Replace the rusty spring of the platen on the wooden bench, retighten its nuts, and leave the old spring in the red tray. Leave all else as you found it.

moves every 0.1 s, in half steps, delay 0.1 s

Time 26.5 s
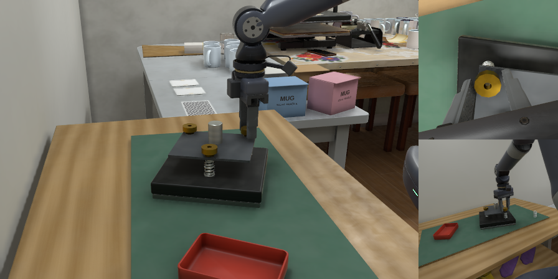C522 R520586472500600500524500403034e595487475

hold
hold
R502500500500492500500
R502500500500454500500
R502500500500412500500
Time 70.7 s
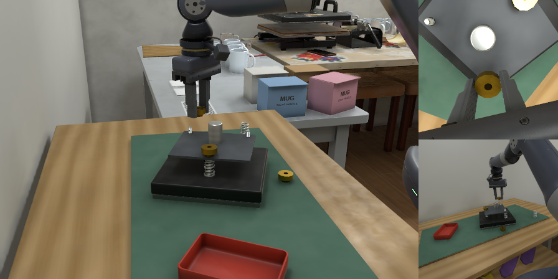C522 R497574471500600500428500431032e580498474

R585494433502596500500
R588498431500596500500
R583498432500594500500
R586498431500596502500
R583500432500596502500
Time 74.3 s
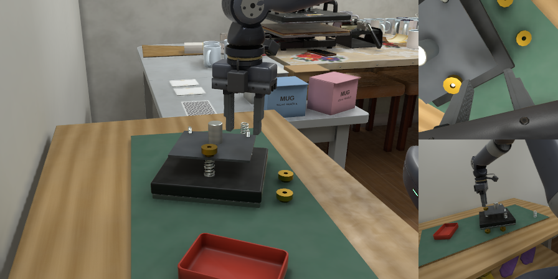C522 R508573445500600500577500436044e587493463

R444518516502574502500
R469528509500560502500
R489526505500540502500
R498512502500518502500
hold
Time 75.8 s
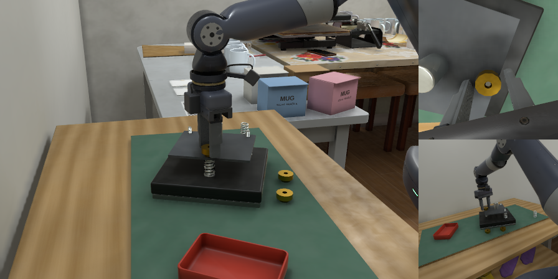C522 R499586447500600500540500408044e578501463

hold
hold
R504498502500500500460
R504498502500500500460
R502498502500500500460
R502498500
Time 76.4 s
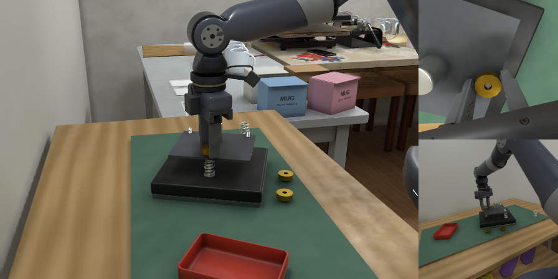C522 R500586447500600500540500408032e578501463

R502498500500492500500
R502498500500454500500
R502498500498412500500
R502498500498392500500
R502498500498390498500
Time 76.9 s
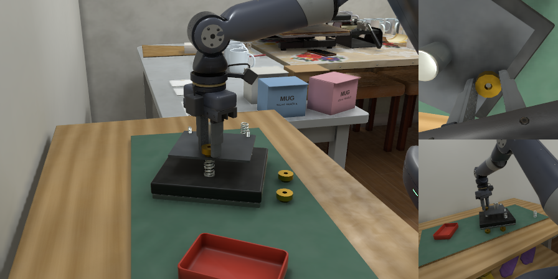C522 R500586447500600500575501434032e579501463

R502498500498388498500
R502498500498388498500
R504498498500388498500
R504498498500388496500
R504498498500388496500
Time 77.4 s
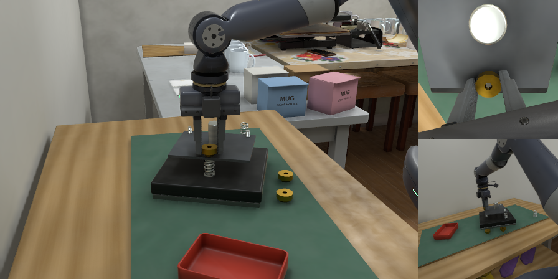C522 R499586447499600500595501531032e579501463

R504498500500386496500
R504498500500386496500
R506498501502388496500
R506498501502388496500
R506498501502390496500
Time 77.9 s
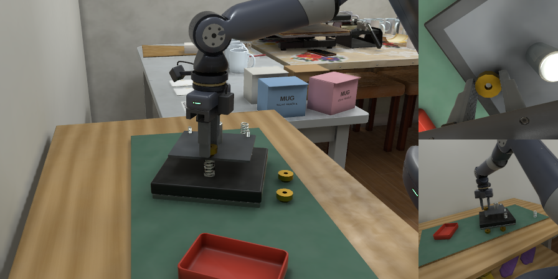C522 R499586447498600499520501598032e579501463

R506500501504388496500
R506500501504388496500
R506500501504390498500
R506500503502390498500
R504500502502388498500
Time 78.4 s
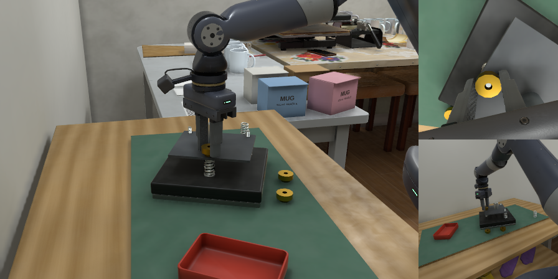C522 R499586447500600499425500566032e579501463

R504500502502390498500
R504500502502386500500
R504500502502386500500
R504500502502388500500
R504500502500388500500
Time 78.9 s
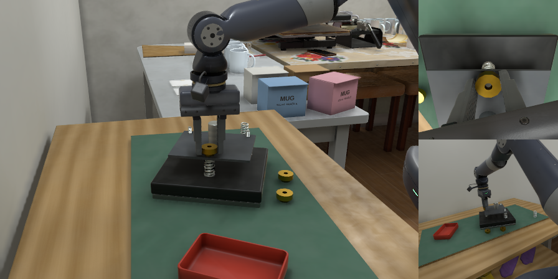C522 R499586447500600500405500468032e579501463

R504500502500388498500
R502500502500388498500
R502500502500388498500
R502500502500396498500
R502500502500436498500
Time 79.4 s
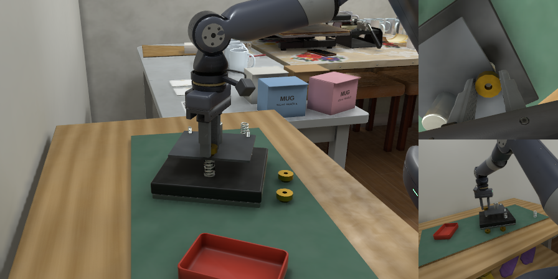C522 R500586447499600500479499402032e579501463

hold
R502500500502496500500
hold
hold
R502500502502500500510
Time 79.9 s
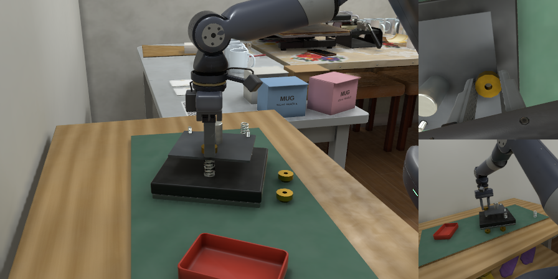C522 R500586447499600500499500400032e579501463

R502500502502500500508
hold
R502498500
R502498500500508500500
R502498502500548500500
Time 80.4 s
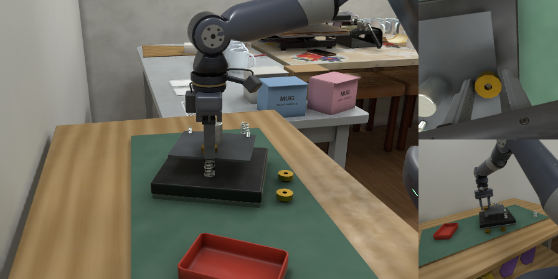C522 R499586447500600500497500400040e579501463

R504498502500590500500
R504498502500608502500
R502498502500610502500
R502498502500610500500
R502498500500610500500
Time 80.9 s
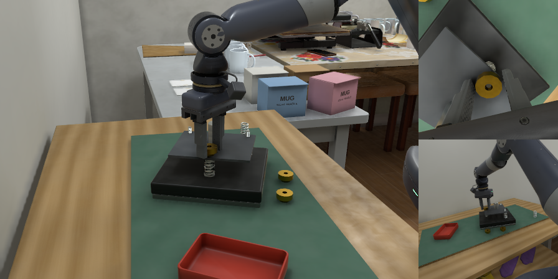C522 R499586447500600500423500437040e578501463

R502498500500610502500
R504498502500610502500
R504498502500610500500
R502498502500610500500
R502498500502610500500
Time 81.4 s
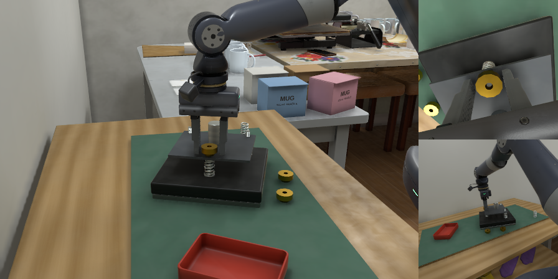C522 R500586447500600500406500535040e578501463

R502498500502610502500
R502498500500612502500
R504498502500612502500
R504498502500612502500
R502498502500610502500
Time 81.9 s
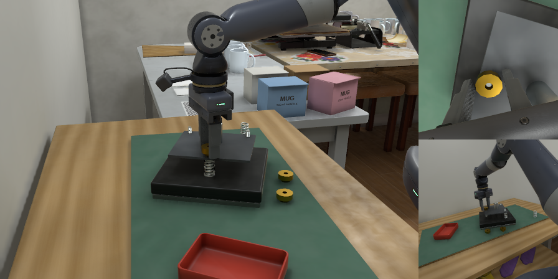C522 R500586447500600500483500599040e579501463

R502496502500610500500
R502498502500610500500
R502498500500612502500
R502498500500612502500
R504498502500612502500
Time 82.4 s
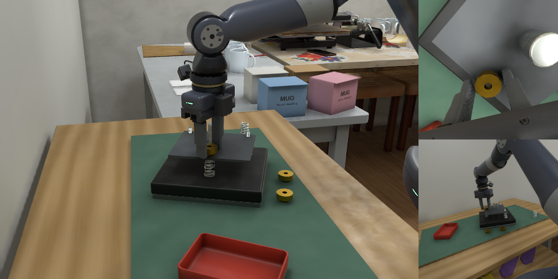C522 R499586447500600500583500556040e578501463

R504498502500612502500
R502498502500612502500
R502498500500610500500
R502498500500612500500
R502498502500612502500
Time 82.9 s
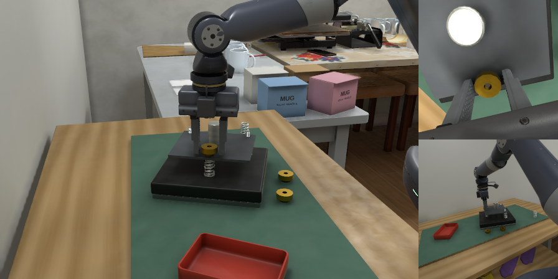C522 R500586447500600500594500466040e578501463

R502498502502614502500
R504498502500602500500
R504498500500562500500
R502498502500524502500
hold
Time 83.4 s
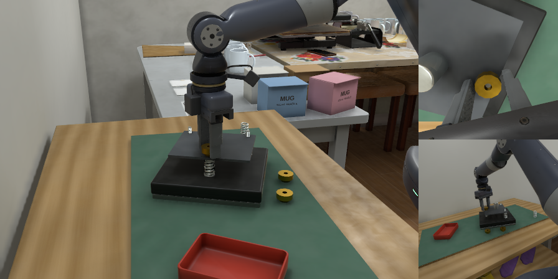C522 R500586447500600500540500408040e578501463

R504498502500500500500
R504498500500500500460
R502498500
hold
hold
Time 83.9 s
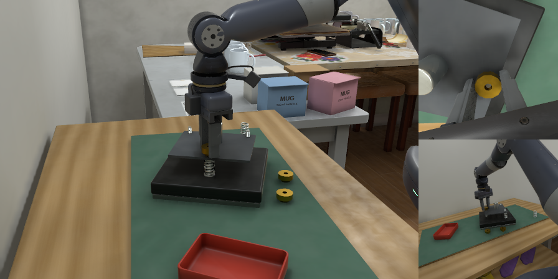C522 R500586447500600500539500408032e579501463

R502498500500492500500
R502498500500454500500
R502498500500412498500
R502498500500390498500
R502498500500388498500
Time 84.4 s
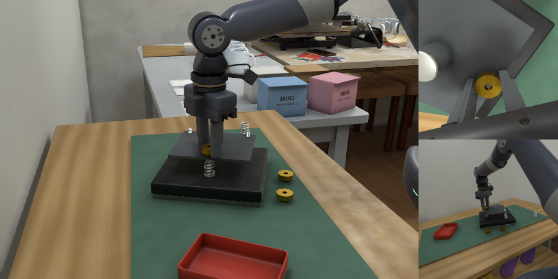C522 R499586447500600500575501433032e579501463

R502498500498388498500
R504498500498388498500
R504498500500388498500
R504498500500388496500
R504498500500390496500
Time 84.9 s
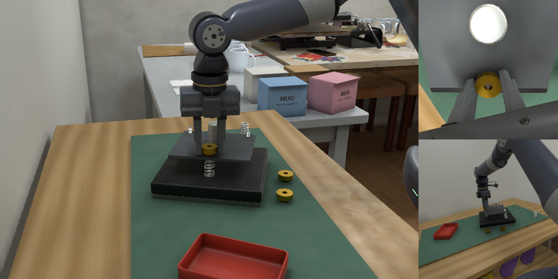C522 R499586447498600500595501532032e579501463

R504498500500390496500
R504498500502388496500
R504498500502390496500
R506498501502390496500
R506498501502386496500
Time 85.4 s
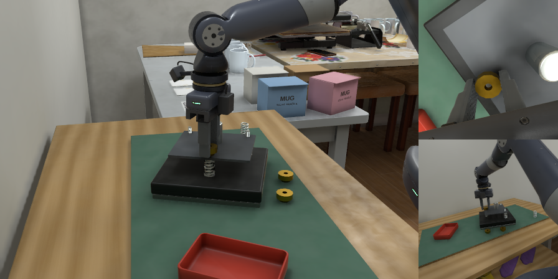C522 R499586447499600499520501598032e579501463

R506498501504388498500
R506498501504386498500
R506498503504388498500
R504498502502390498500
R504498502502390498500
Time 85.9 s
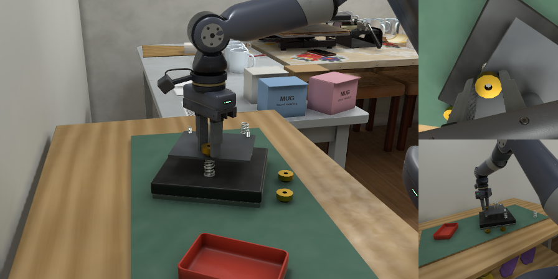C522 R499586447500600499425500566032e578501463

R504498502502388500500
R504500502502388500500
R504500502502386500500
R504500502502388500500
R504500502502390500500
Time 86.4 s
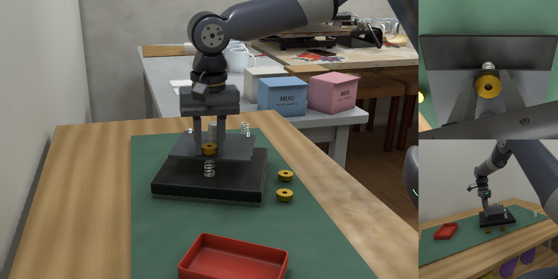C522 R499586447500600500405500468032e579501463

R504500502500390500500
R504500502500388498500
R502500502500388498500
R502500502500394498500
R502500502500434500500
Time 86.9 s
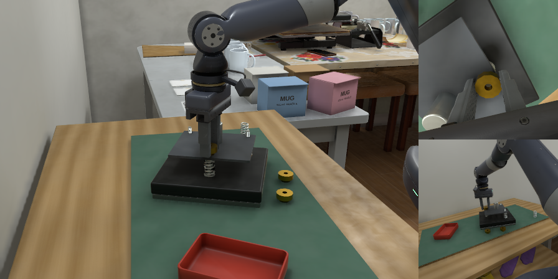C522 R500586447500600500479500402032e579501463

hold
hold
R502500500500500500500
hold
R502500500500500500510
R502500500500500500508
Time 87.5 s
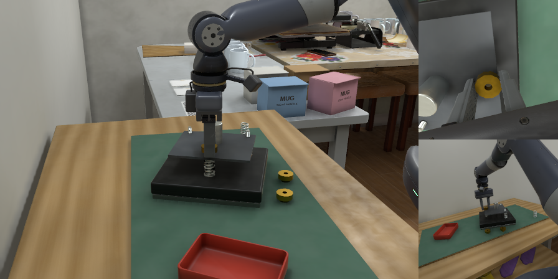C522 R500586447499600500499500400032e579501463

hold
hold
R502498502500508500500
R502498502500548500500
R504498502502590500500
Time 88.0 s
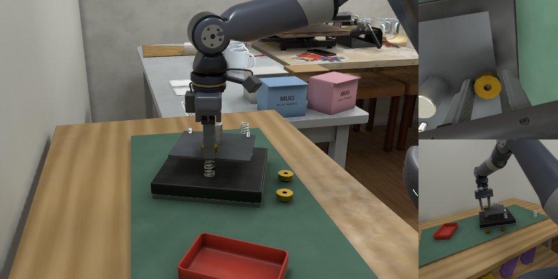C522 R499586447500600500484500401040e578501463

R504498502502606500500
R502498502500610502500
R502498502500610502500
R502496502500614502500
R502498500500612502500
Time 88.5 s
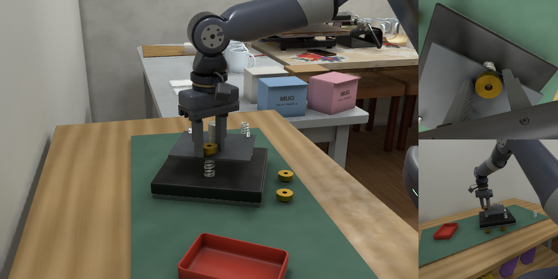C522 R499586447500600500407500462040e578501463

R504498500500612500500
R504498500500612500500
R502498502500612502500
R502498502500612502500
R502498502500610500500
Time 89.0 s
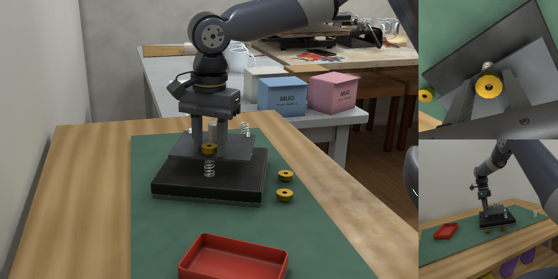C522 R500586447500600500422500562040e579501463

R502498502500610500500
R504498502500610502500
R504498500500612502500
R502498500500612500500
R502498500500610500500
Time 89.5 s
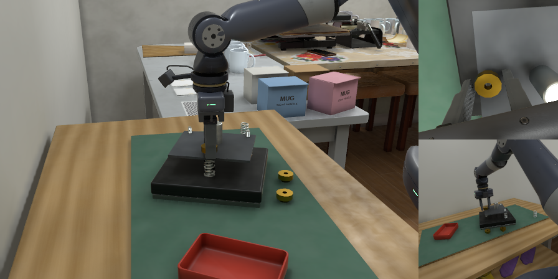C522 R499586447500600500525500597040e578501463

R502498502500612502500
R502498502502610502500
R502498502500610500500
R504498500500612500500
R504498502500614502500
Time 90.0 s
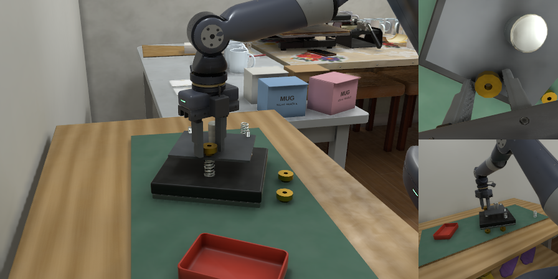C522 R500586447500600500593500537040e578501463

R502498502500612502500
R502498502500612502500
R502498500500612502500
R504498500500612500500
R504498502500610500500
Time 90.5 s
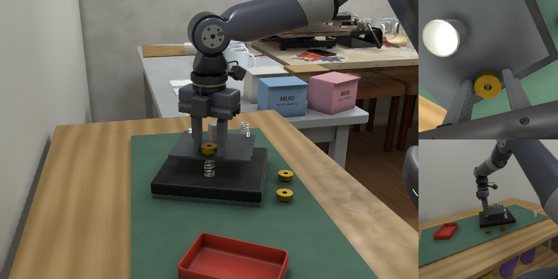C522 R500586447500600500578500438040e578501463

R502498502502602502500
R502498502502566502500
R502498500500522500500
hold
R502498502500500500500
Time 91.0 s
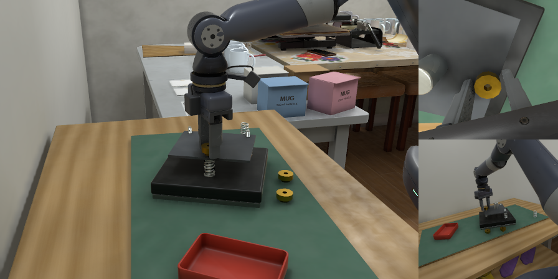C522 R499586447500600500539500408040e578501463

hold
R504498502500500500460
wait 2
R502498500
R502498500500492500500
R502498500500454500500
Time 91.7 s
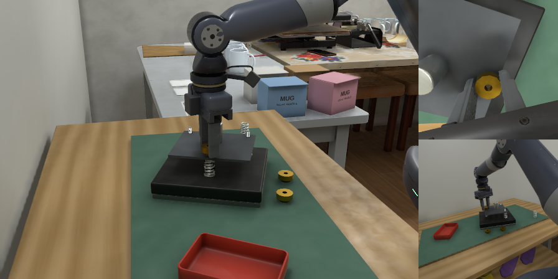C522 R500586447500600500542500409031e578501463

R502498500498412500500
R502498500498392500500
R502498500498388500500
R502498500498388498500
R504498500500390498500
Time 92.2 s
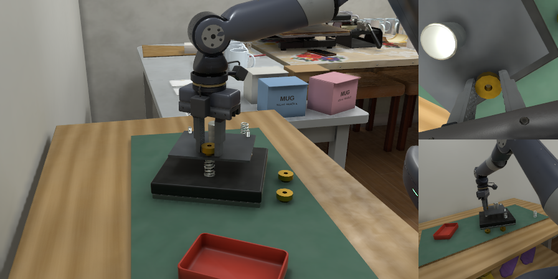C522 R499586447499600500595501470031e579501463

R504498500500388498500
R504498500500388496500
R504498500500388496500
R504498500500390496500
R504498500500390496500
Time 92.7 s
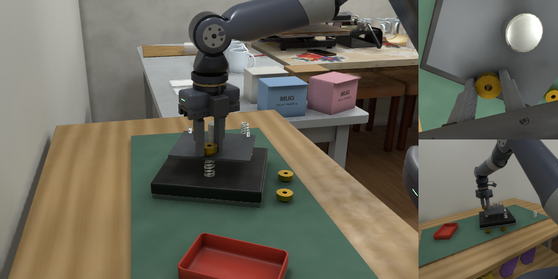C522 R499586447498600500573502568031e579501463

R506498501502390496500
R506498501502390496500
R506498501502390496500
R506498501502388498500
R506498501502388498500
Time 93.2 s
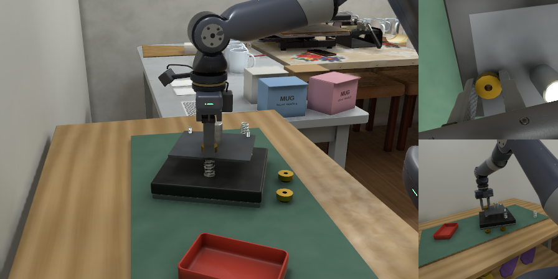C522 R499586447499600499468501595031e579501463

R506498503502390498500
R504498502502388498500
R504498502502388498500
R504498502502390500500
R504498502500390500500
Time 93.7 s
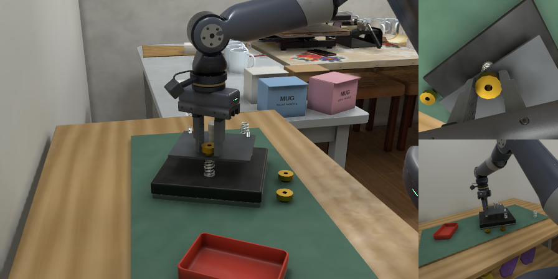C522 R499586447500600500405500530031e578501463

R504500502500388498500
R504500502502390500500
R504500502500388500500
R504500502500386498500
R504500502500390498500
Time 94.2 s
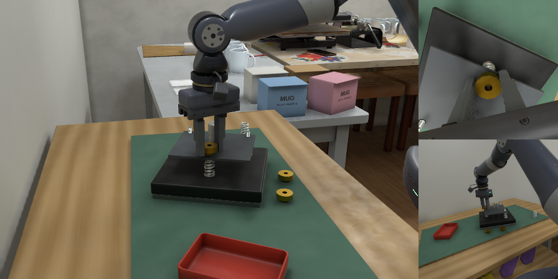C522 R500586447499600500427499432031e579501463

R502500502500390498500
R502500502500398498500
R502500502500436498500
R502500502502476500500
hold
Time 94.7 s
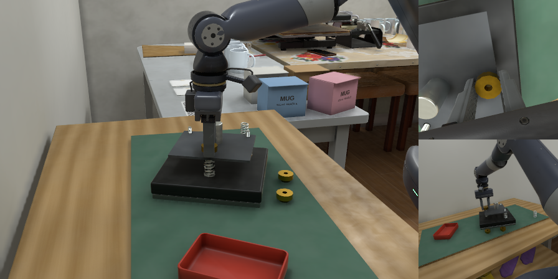C522 R500586447500600500498500400031e579501463

hold
R502498500502500500510
R502498500502508500508
R502498502500546500500
R502496502500588500500
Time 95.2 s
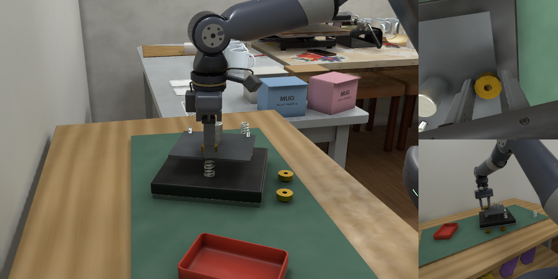C522 R500586447500600500492500400039e579501463

R502496502502606500500
R504498500502612500500
R502498500500614502500
R502498502500612502500
R502498502500610502500
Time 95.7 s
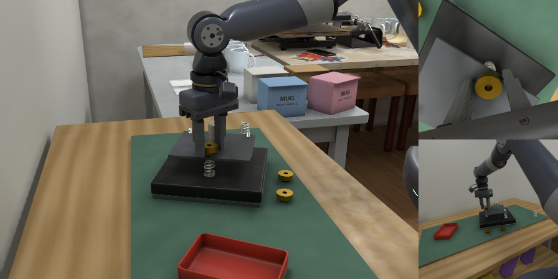C522 R499585447500600500411500454039e579501463

R504498502500610500500
R504498502500610500500
R502498502502610500500
R502498500502612502500
R502498500500612502500
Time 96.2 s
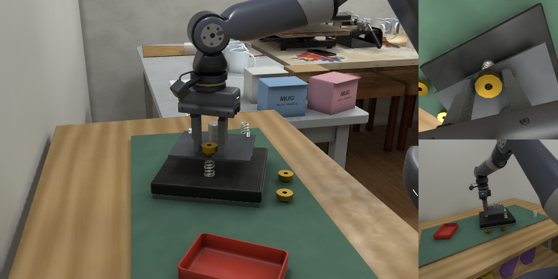C522 R499586447500600500421500562039e578501463

R504498502500612502500
R502498502500612500500
R502498500500612500500
R502498502500610502500
R504498502500612502500
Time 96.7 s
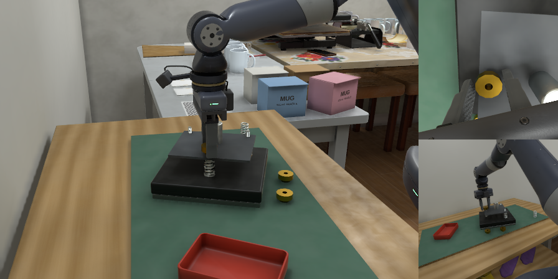C522 R499586447500600500504500600039e578501463

R504498502500610502500
R502498502500612500500
R502498500500610500500
R502498500500612502500
R502498500502614502500
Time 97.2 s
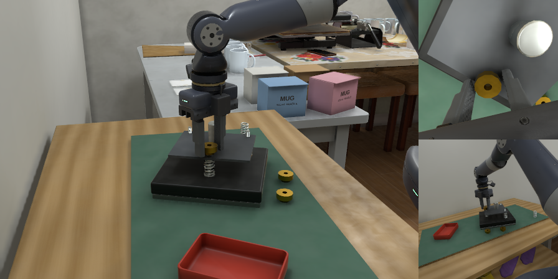C522 R500586447500600500588500548039e578501463

R504498502502612502500
R504498502500612502500
R502496502500612502500
R502498502500612500500
R502498500500612500500
